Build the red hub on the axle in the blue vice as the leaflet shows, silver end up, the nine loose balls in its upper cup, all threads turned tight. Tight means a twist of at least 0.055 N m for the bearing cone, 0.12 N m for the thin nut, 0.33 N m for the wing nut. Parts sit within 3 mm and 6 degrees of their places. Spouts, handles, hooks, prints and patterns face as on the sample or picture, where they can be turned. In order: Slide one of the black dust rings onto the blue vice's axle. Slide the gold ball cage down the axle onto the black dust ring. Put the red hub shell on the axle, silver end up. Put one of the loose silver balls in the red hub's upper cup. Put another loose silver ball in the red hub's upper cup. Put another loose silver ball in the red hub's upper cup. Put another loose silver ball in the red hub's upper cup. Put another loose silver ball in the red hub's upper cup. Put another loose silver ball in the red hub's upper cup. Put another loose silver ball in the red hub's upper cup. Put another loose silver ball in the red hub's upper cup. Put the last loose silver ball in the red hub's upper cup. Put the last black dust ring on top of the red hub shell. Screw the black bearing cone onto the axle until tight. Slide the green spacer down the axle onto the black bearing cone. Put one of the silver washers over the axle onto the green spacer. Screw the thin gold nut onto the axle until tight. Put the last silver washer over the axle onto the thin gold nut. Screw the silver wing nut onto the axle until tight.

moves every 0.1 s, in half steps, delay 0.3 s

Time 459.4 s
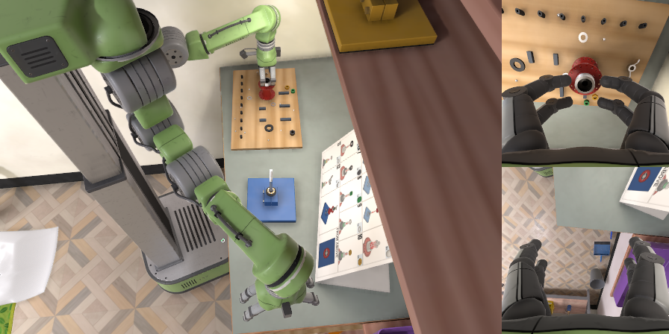C557 R499698295500600500598500521126t518426647i518574647m482574647r482426647e455662352 L494738500500600500492500600037t518527630i518474631m482474631r482526631e420683480

L498512502i500512500m500512500r500488500
Lt500494500i500505500m500505500r500495500
Lt500500501i500502500m500502500r500498500
Lt500504498i500505497m500505497r500495497
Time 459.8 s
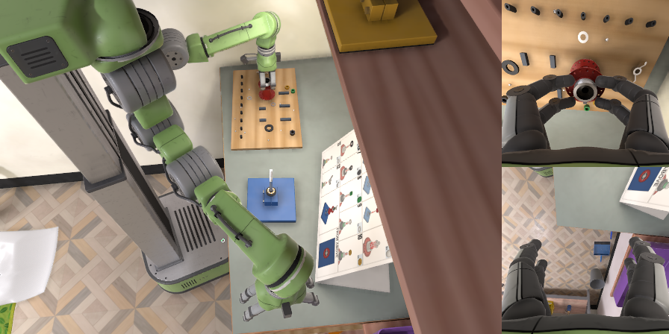C557 R499698295500600500598500521126t518426647i518574647m482574647r482426647e455662352 L495744500500600500492500600022t518518630i518480631m482480631r482520631e420685480

Lt500500496i500511493m500511493r500489493
Lt500497496i500512493m500512493r500488493
L498496498t500497498i500507496m500507496r500492496
L499482486t500498499m500505497
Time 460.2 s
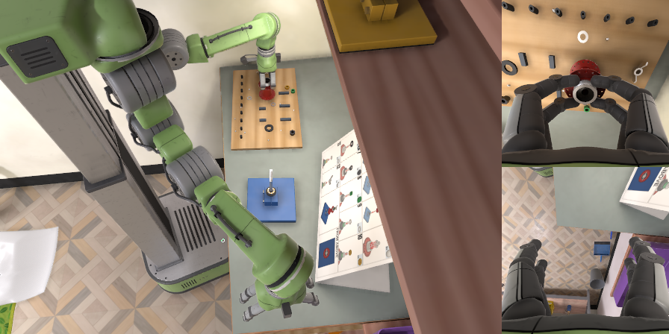C557 R499698295500600500598500521126t518426647i518574647m482574647r482426647e455662352 L495744500500600500492500600014t518514631i518485631m482485631r482515631e420685480

L500468466m500505498
L505456432
L507448402i500507496m500506497r500491496
L508446384t500497498i500509495m500507496r500490494
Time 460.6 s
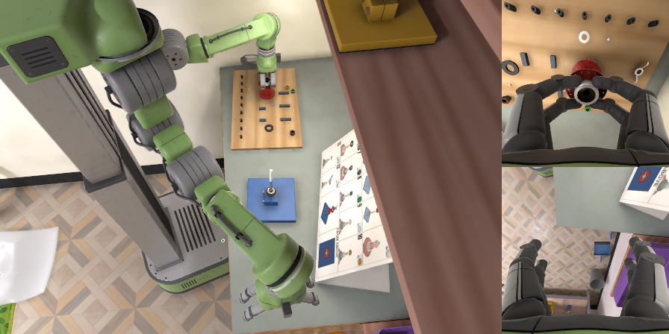C557 R499698295500600500598500521126t518426647i518574647m482574647r482426647e455662352 L495743499500600500492500600012t518516628i518487629m482488629r482514629e420684480

L511448380t500496498i500510494m500509495r500488493
L509450378i500511494
L511448378t500496498
L511450378
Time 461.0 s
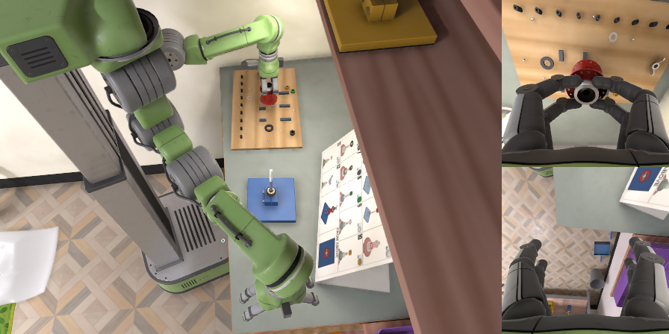C557 R499698295500600500598500521126t518426647i518574647m482574647r482426647e455662352 L496735484500600501492500600012t518516628i518487629m482488629r482514629e420681475

L509450376r500487493
L509450376
L511450376
L509450378
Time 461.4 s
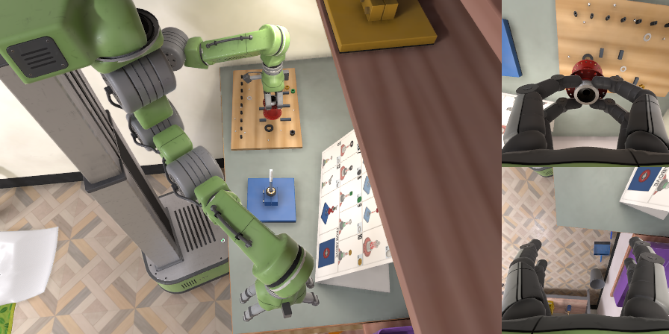C557 R499698295500600500598500521126t518426647i518574647m482574647r482426647e455662352 L499723455500600501492499600012t518515628i518487629m482489629r482514629e424674467

L509448378
L509450378
L509450380
L509450380
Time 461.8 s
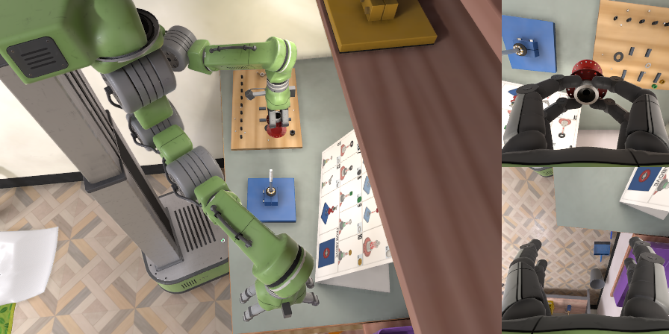C557 R499698295500600500598500521126t518426647i518574647m482574647r482426647e455662352 L502713428500600501492499600012t518515628i518487629m482489629r482514629e432665457

L508452388
L506462412
L502472440
L500484472498500498500
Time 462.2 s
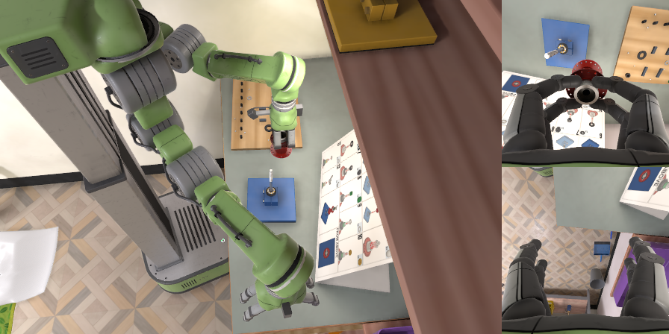C557 R499698295500600500598500521126t518426647i518574647m482574647r482426647e455662352 L505703402499600501492499600012t518515628i518487629m482489629r482514629e441653443

L498494494i500511493
hold
hold
L498498498
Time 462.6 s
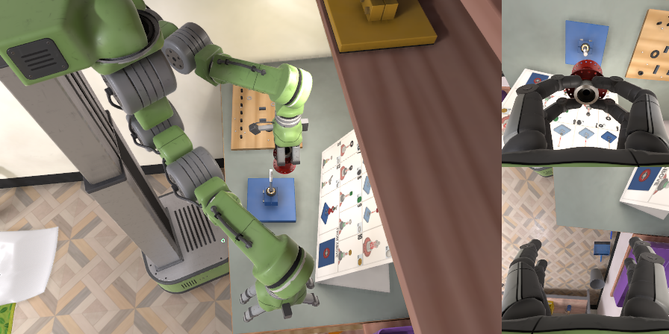C557 R499698295500600500598500521126t518426647i518574647m482574647r482426647e455662353 L506697387500600501492499600012t518515628i518487629m482489629r482514629e445645434

L500500494
hold
hold
L496498502
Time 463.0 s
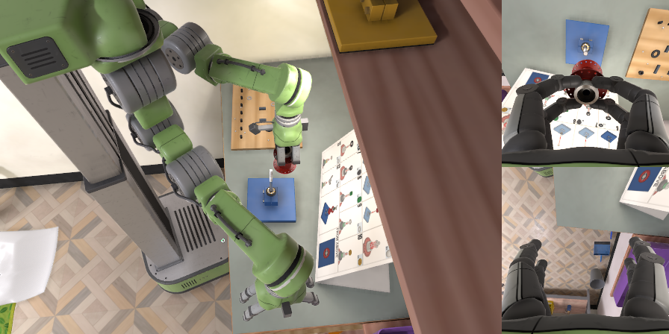C557 R499698295500600500598500521126t518426647i518574647m482574647r482426647e455662352 L506697387500600500492500600012t518515628i518487629m482489629r482514629e445646434

hold
hold
hold
hold
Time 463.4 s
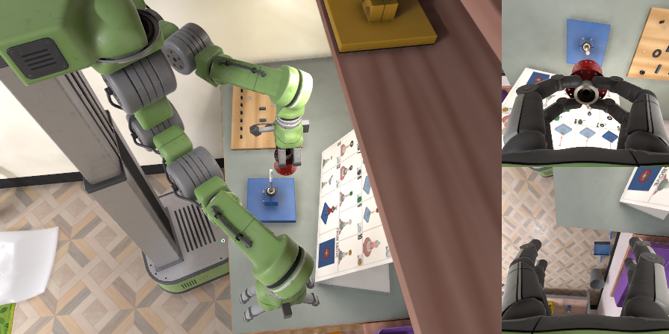C557 R499698295500600500598500521126t518426647i518574647m482574647r482426647e455662352 L507697386500600500492500600012t518515628i518487629m482489629r482514629e445646433

L494498500t500496499
Lr500487492
hold
Li500512493
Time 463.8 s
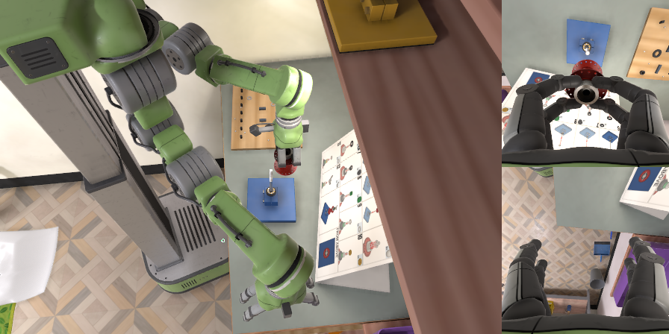C557 R499698295500600500598500521126t518426647i518574647m482574647r482426647e455662352 L507697386500600500492500600012t518515628i518487629m482489629r482514629e445646433

hold
L486498503
L466500502
L452504498
L450512500
L462518501
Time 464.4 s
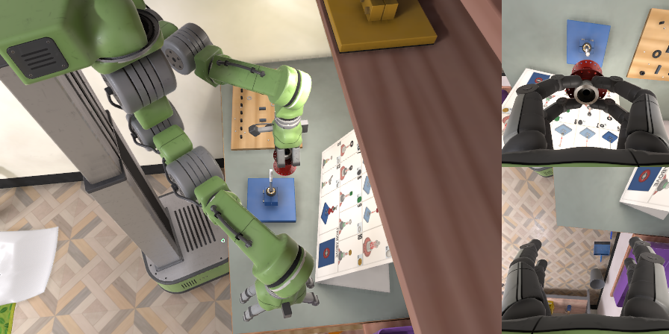C557 R499698295500600500598500521126t518426647i518574647m482574647r482426647e455662352 L506697386500600500492500600012t519515629i518487629m482489629r482513629e445646434

L482520501
L496524500
L500530502
L498538502
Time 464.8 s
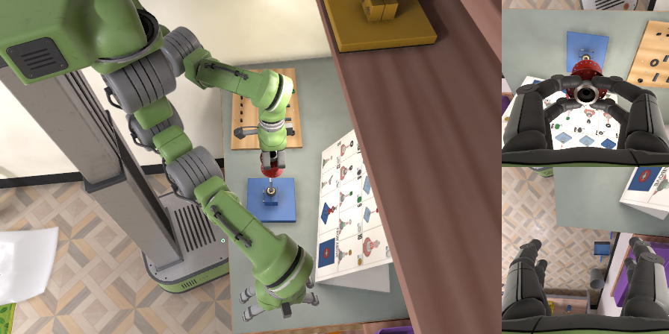C557 R499698295500600500598500521126t518426647i518574647m482574647r482426647e455661352 L497700386501600500492500600012t519515629i518487629m482489629r482513629e438650436

L496550502
L496560502
L496562502
L498562502
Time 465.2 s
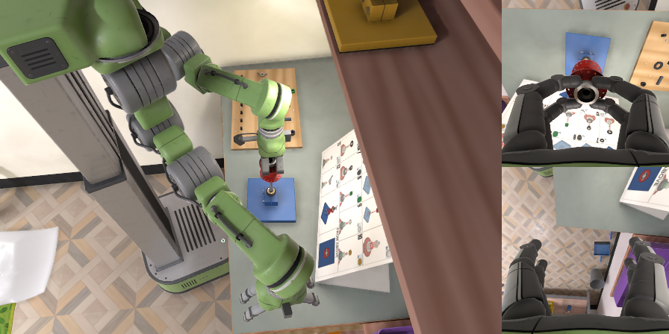C557 R499698295499600500598500521126t518426647i518574647m482574647r482426647e455662352 L496706386500600500492500600012t519515629i518487629m482489629r482513629e438654436

L496564502
L496554500
L496536500
L496522502
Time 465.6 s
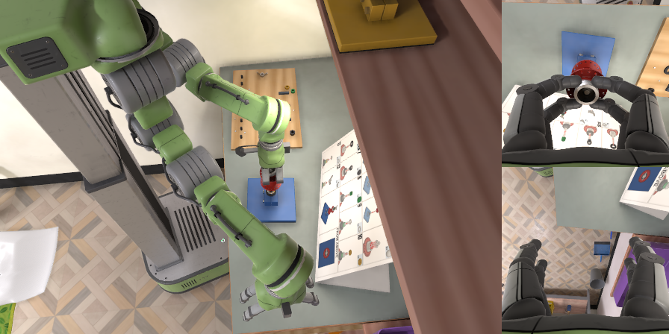C557 R499698295500600500598500521126t518426647i518574647m482574647r482426647e455662352 L496720386500600500492500600012t519515629i518487629m482489629r482513629e437660436

L496518502
L496514502t500498499i500506497m500504498r500493497
Lt500501500i500501500m500501500r500499500
Li500499500m500499500r500501500
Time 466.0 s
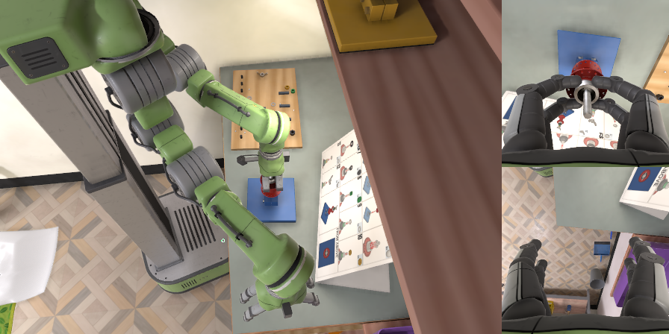C557 R499698295500600500598500521126t518426647i518574647m482574647r482426647e455662352 L496729386500600500492500600012t519515629i518487629m482489629r482513629e437664436

Lt500502500i500498500m500498500r500502500
Lt500502500i500497500m500498500r500502500
Lt500503500i500497500m500497500r500502500
Lt500509500i500489500m500488500r500509500
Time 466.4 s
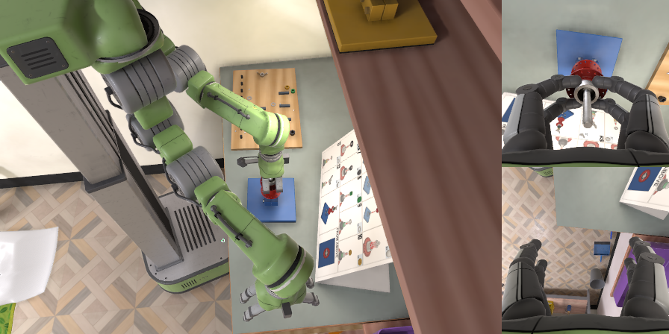C557 R499698295500600500598500521126t518426647i518574647m482574647r482426647e455662352 L496731386500600500492500600013t519516629i518487630m482488629r482515630e437664436

L498498500t500510502i500489500m500487500r500512500
Lt500506502i500491501m500490501r500511501
Lt500502501r500505501
Lr500501501
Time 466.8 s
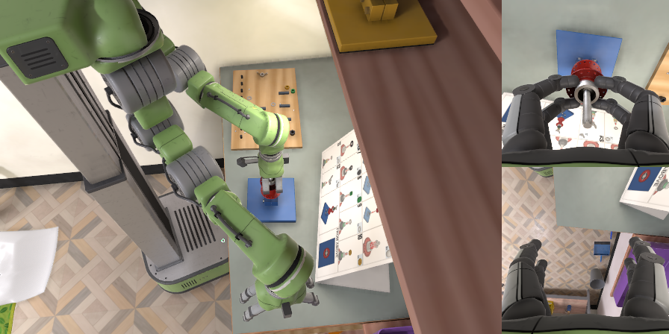C557 R499698295500600500598500521126t518426647i518574647m482574647r482426647e455662352 L496731386500600500492500600022t519520629i518483630m482484629r482518630e437664436

Lr500499500
hold
hold
hold
hold
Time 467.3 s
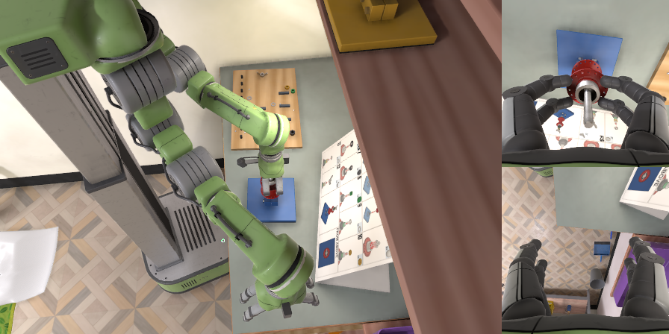C557 R499698295500600500598500521126t518426647i518574647m482574647r482426647e455662352 L496731386500600500492500600037t519527630i518474631m482474630r482527631e437664436

L496472502
L496444502t500497500i500503500m500502500r500497500
L498420502500504500500t500491500i500508500m500508500r500492500
L496412506500512500500t500488500i500511500m500511500r500488500
L490436525500518500500t500499499i500504498m500504499r500497499e493486512
L480474553500526500500t500503500i500501500m500501500r500499500e480514531
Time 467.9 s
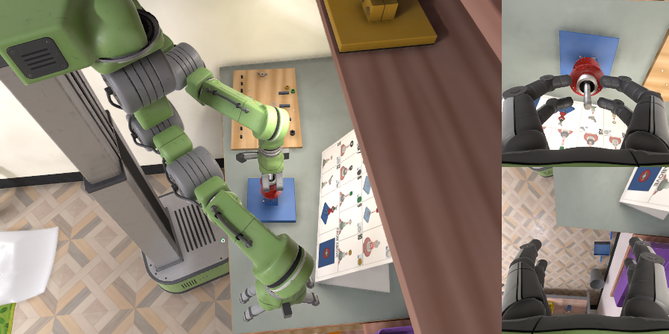C557 R499698295500600500598500521126t518426647i518574647m482574647r482426647e455662352 L496724386500600500492500600034t519525630i518475631m482475630r482526630e437662436

L470502586502542502500t500501500i500503500m500503500r500497500e464536554
L462518610502558502500
L459538617502568500500t500495500
L460554613500574500500t500499500i500501500m500501500r500499500
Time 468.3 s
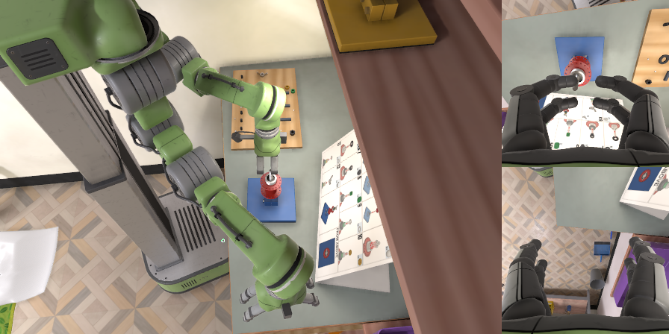C557 R499698295499600500598500521126t518426647i518574647m482574647r482426647e455662352 L494713393501600499509501600024t519521630i518482630m482481630r482519630e434660440

L462570608502576502500t500495498i500507497m500506497r500493497
L464580602502578500500t500499500i500501500m500501500r500499500
L465586598502576500500t500498499i500503499m500503499r500497499
L465590596502572500500t500495498i500506497m500507497r500493497
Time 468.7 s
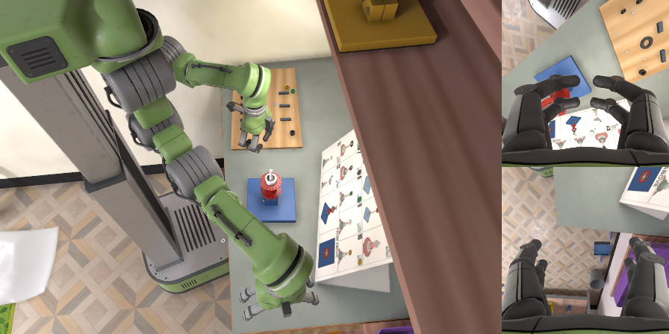C557 R499698295500600500598500521126t518426647i518574647m482574647r482426647e455661352 L486722417501600499556501583016t519517630i518485630m482485630r482515630e422672455

L467590592502566500500t500499501i500498501m500498501r500502501
L470588586502558500500
L475570568502538498500
L483548547502520498500
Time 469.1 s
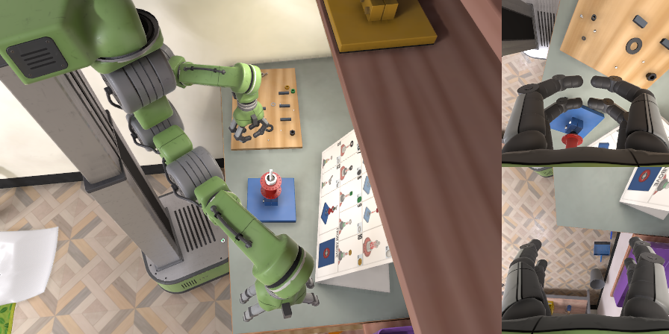C557 R499698295500600500598500521126t518426647i518574647m482574647r482426647e455662352 L479740438500600499591501542007t519513628i518490628m482490628r482510628e409684466

L490524523
hold
hold
hold
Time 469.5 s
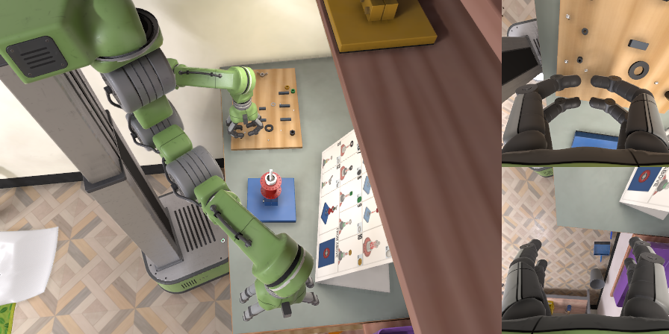C557 R499698295500600500598500521126t518426647i518574647m482574647r482426647e455662352 L474754450500600500598500519012t519514631i518486630m482486630r482514630e401691471

hold
hold
L500500500
hold
hold
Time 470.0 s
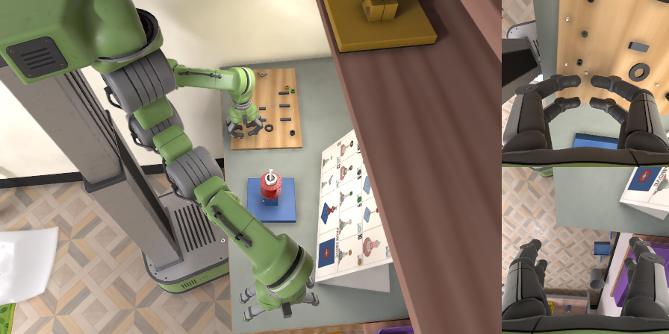C557 R499698295500600500598500521126t518426647i518574647m482574647r482426647e455662352 L474754451500600500598500519012t519514631i518486630m482486630r482514630e400691471

hold
L498516500
L498530500t500497500i500503500m500502500r500497500
L498532502t500495500i500505500m500504500r500495500
L498522502t500495500
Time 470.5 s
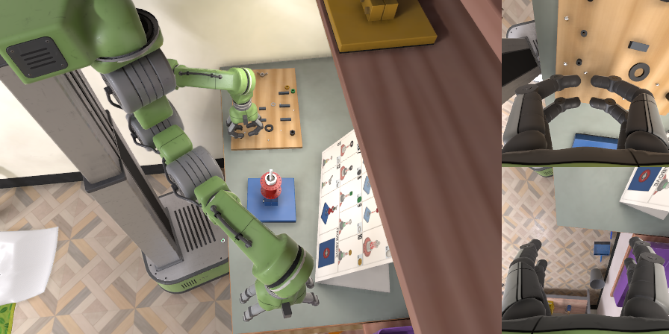C557 R499698295500600500598500521126t518426647i518574647m482574647r482426647e455662352 L475754450500600500598500519012t519514631i518486630m482486630r482514630e400691471

L498512500t500496500i500505500m500505500r500495500
Lt500496500i500505500m500505500r500495500
Li500505500r500495500
Lt500501500i500500499m500505500r500496500
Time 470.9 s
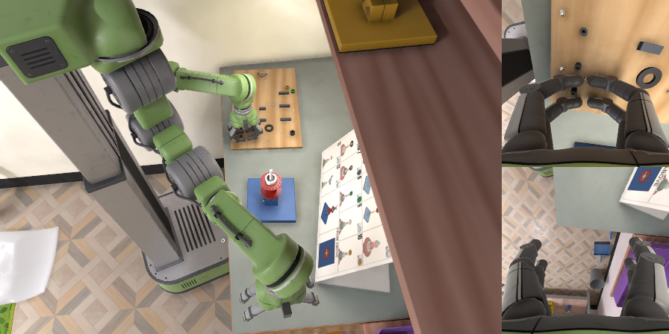C557 R499698295500600500598500521126t518426647i518574647m482574647r482426647e455662352 L475761450500600500598500519003t519509631i518490630m482489630r482510630e401692471

Lt500499498i500503498m500501499r500499499
Lt500498498i500504497m500502498r500498498
L498496500t500497498m500502498r500497498
L500478494500502500500
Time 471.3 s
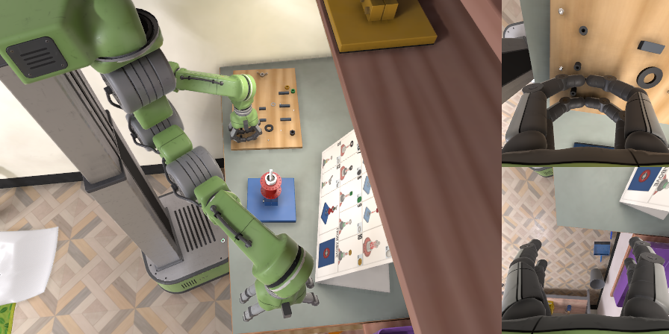C557 R499698295500600500598500521126t518426647i518574647m482574647r482426647e455662352 L475761450500600500598500519001t519509631i518492631m482493631r482506631e401692471

L505456480498506500500
L513432455498518500500
L521414429500532500500
L529404412500544500500
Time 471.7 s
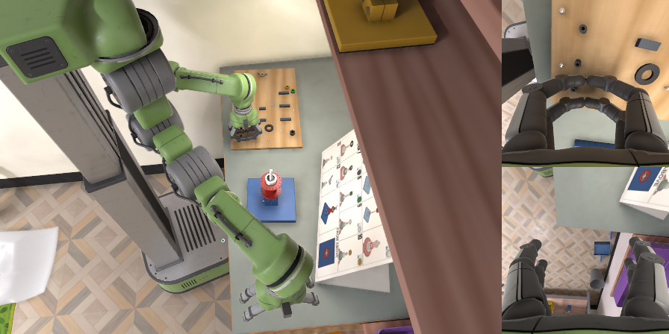C557 R499698295500600500598500521126t518426647i518574647m482574647r482426647e455662352 L475758449500600500598500518001t519509631i518492631m482493630r482506630e401692471

L531404406500552500500
L531408402500558502500
L531412400500560502500
L534418396500560500500e571456433
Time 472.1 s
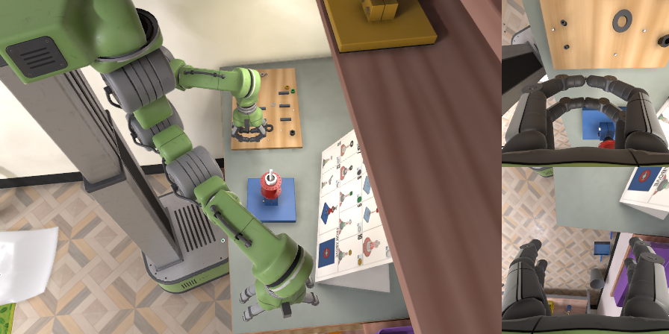C557 R499698295500600500598500521126t518426647i518574647m482574647r482426647e455662352 L480740433501600500600499492001t519509631i518492631m482493630r482506630e409687466

L534426392498558500500e568454427
L534440386498552500500
L537454384498546500500
L529474406498532500500
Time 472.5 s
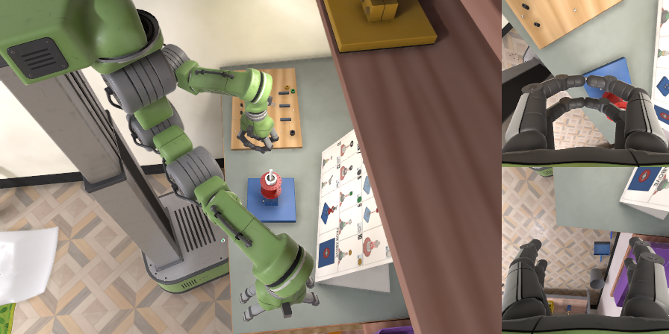C557 R499698295500600500598500521126t518426647i518574647m482574647r482426647e455662352 L488722411500600501587500450001t519509631i518492631m482493630r482506630e423678454

L519488435498518498500
L508496469498508498500
L501498492
hold
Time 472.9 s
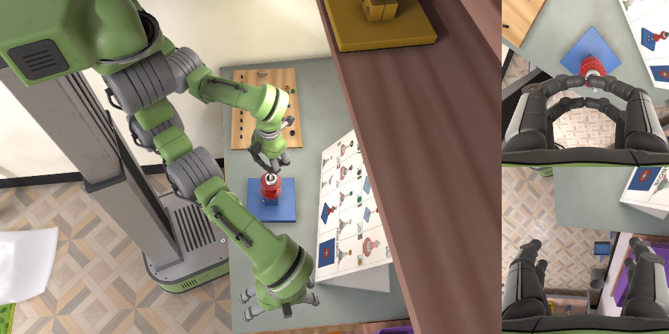C557 R499698295500600500598500521126t518426647i518574647m482574647r482426647e455662352 L495714389499600501569501427001t519509631i518492631m482493630r482506630e437667438

hold
L498500502
hold
L498500500
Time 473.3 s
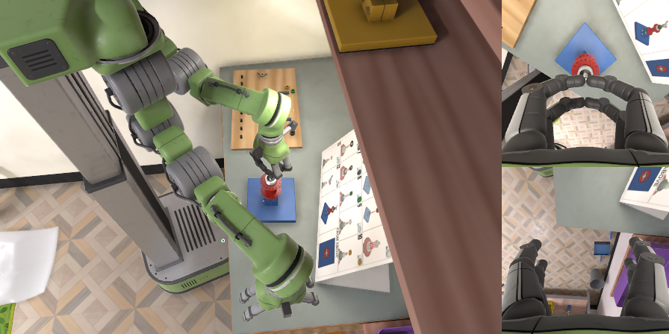C557 R499698295500600500598500521126t518426647i518574647m482574647r482426647e455662353 L496713387500600500567500426001t519509631i518492631m482493630r482506630e438666435

hold
L496500502
hold
hold
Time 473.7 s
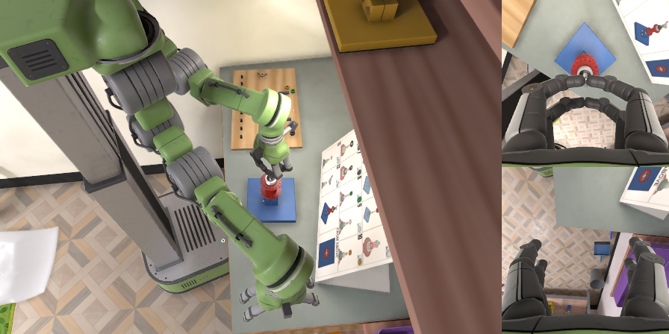C557 R499698295500600500598500521126t518426647i518574647m482574647r482426647e455662352 L497714386500600500567500426001t519509631i518492631m482493630r482506630e438666435

hold
L498518500
L496540500
L494552500
L492552497
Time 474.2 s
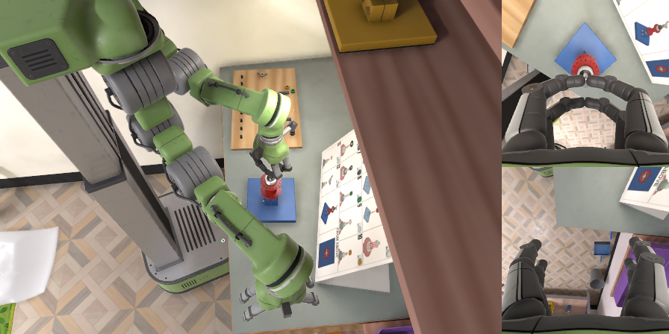C557 R499698295500600500598500521126t518426647i518574647m482574647r482426647e455662352 L496714387500600500567500426001t519509631i518492631m482493630r482506630e438666436

L490540495
L490522495t500498499i500503499r500498499
L492508497t500499500i500501500m500501500r500499500
Lt500501500i500499500m500499500r500501500
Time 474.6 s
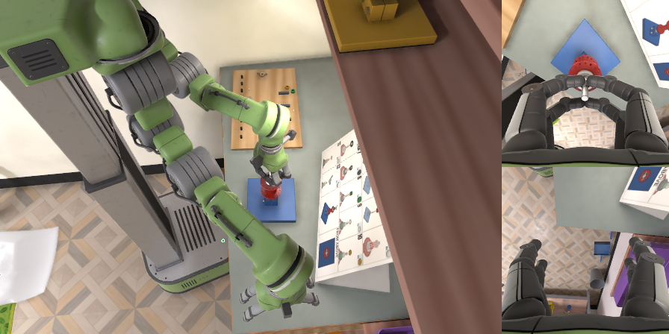C557 R499698295500600500598500521126t518426647i518574647m482574647r482426647e455662352 L496724386499600500567501426001t519509631i518492631m482493630r482506630e437670436

Lt500502500i500498500
Lt500503500i500497500m500498500r500502500
Lt500505500i500494500m500495500r500507500
Lm500494500r500507500
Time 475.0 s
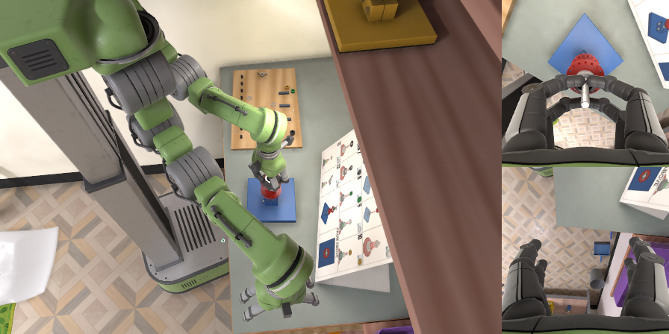C557 R499698295500600500598500521126t518426647i518574647m482574647r482426647e455662352 L495727385500600500567500426001t519508631i518492631m482493630r482506631e437672436

hold
Lr500503500
hold
hold
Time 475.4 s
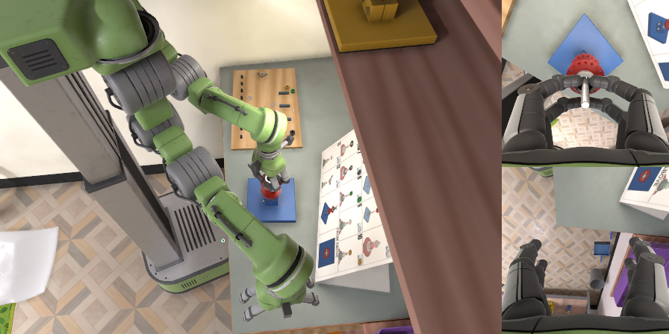C557 R499698295500600500598500521126t518426647i518574647m482574647r482426647e455662352 L495727385500600500567500426010t519513631i518487631m482488630r482511630e437672436

hold
hold
hold
L496496502
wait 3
L504478506
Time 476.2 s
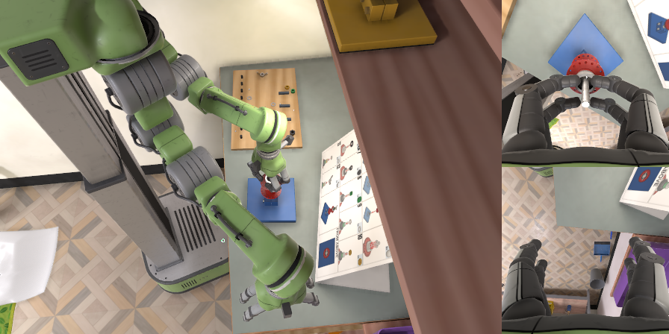C557 R499698295500600500598500521126t518426647i518574647m482574647r482426647e455662352 L495727385500600500567500426013t519514631i518485631m482486630r482514631e437672436

L507456513
L505438520
L500436534
L496462554500496500500
L493502572500492500500
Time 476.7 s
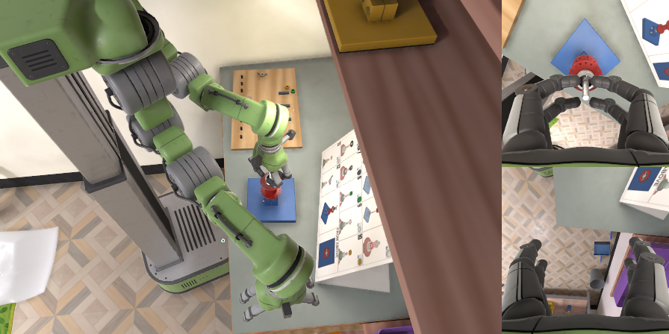C557 R499698295500600500598500521126t518426647i518574647m482574647r482426647e455662352 L496721387500600500567500426013t519514631i518485631m482486630r482514631e437670436

L491538590502484500500
L493558598502478500500
L495574600500476500500
L495580596500474500500
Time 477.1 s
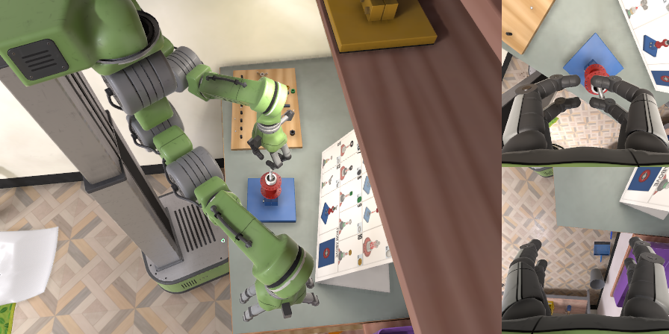C557 R499698295500600500598500521126t518426647i518574647m482574647r482426647e455662352 L495716399501600499570499429013t519514631i518485631m482486630r482514631e435670442

L493584594502472500500
L493584590502472500500
L494586588500476500500
L494582582500480500500
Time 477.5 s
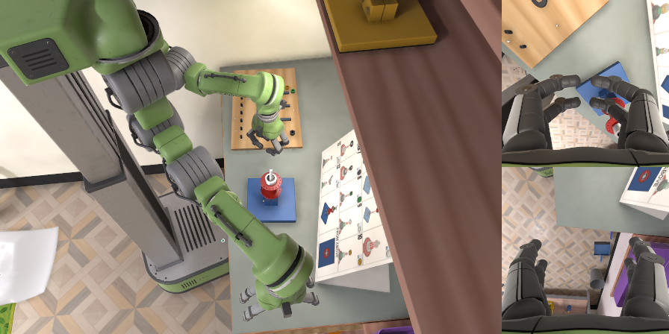C557 R499698295500600500598500521126t518426647i518574647m482574647r482426647e455662352 L495732420500600500582499443013t519514631i518485631m482486630r482514631e428681454

L493564564500486500500
L495542544
L496520522500498498500
hold
